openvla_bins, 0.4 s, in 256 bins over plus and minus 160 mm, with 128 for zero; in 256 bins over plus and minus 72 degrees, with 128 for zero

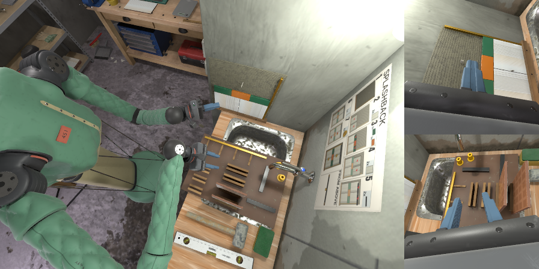R 62 122 800, 81 29 52, -10 93 -35, 40. L 70 -139 858, 97 -24 3, 7 38 92, 0. Base. Camera 1053, -10 -37 -93

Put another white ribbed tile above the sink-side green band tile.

135 192 132 131 137 150 93 128 127 128 128 128 129 0 128 128 128
